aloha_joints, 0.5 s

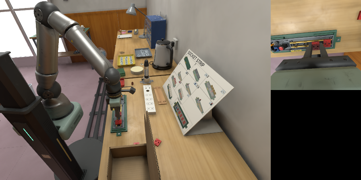R joints 61 17 -40 125 16 44 -33, -6 -390 54, 0 0 -100, -98 -20 0, 25. Torso joints 367. Base. Camera -508 -584 575, 80 15 -58, 14 -99 -6
[1.061, 0.291, -0.705, 2.175, 0.272, 0.761, -0.578, 0.23, 0.367, 0.000, 0.000, 0.000]

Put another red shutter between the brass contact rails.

[1.074, 0.306, -0.694, 2.183, 0.290, 0.742, -0.597, 0.17, 0.367, 0.000, 0.000, 0.000]
